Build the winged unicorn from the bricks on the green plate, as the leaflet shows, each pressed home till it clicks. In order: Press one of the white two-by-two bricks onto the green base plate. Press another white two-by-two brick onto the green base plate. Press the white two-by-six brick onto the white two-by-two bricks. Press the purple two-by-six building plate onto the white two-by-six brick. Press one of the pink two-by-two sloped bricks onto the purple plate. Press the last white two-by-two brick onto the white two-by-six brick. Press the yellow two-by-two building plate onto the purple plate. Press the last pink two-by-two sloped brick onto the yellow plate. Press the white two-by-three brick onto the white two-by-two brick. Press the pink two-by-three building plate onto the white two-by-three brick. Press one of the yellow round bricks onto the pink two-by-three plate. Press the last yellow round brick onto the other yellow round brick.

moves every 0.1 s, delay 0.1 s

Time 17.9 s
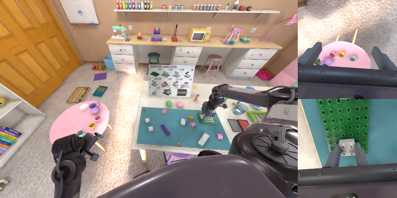C548 R610677357500600500495500400031e611562297 L424648291492596526446518418110e445627193 E478548

hold
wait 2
R499499499
R499498499
R499497498
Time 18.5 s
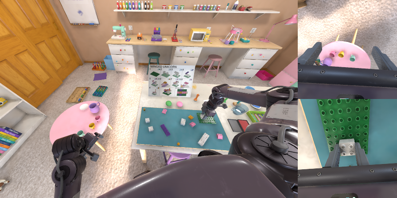C548 R610677357500600500495500400031e611562297 L424648291492596526446518418110e445627193 E478548

hold
hold
R499500499
R500501499
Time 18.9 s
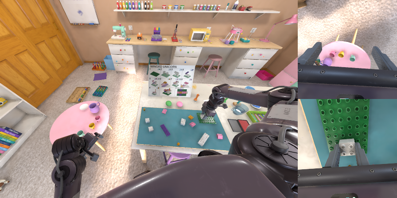C548 R610677357500600500495500400031e611562297 L424648291492596526446518418110e445627193 E478548

R500502498
hold
hold
hold
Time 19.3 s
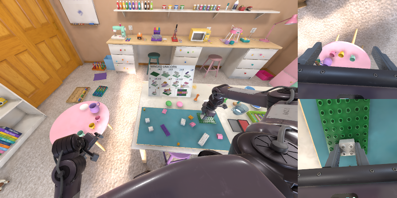C548 R610677357500600500495500400031e611562297 L424648291492596526446518418110e445627193 E478548

R499503499
R499505499
R499508499
R499509499
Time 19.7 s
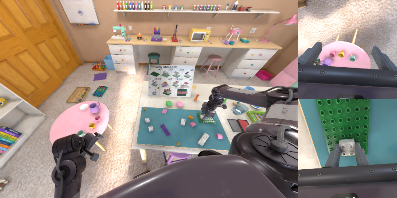C548 R610678357500600500495500400031e611563298 L424648291493596526446518418110e445627194 E478548

R499508499
hold
R500504499
R500501498
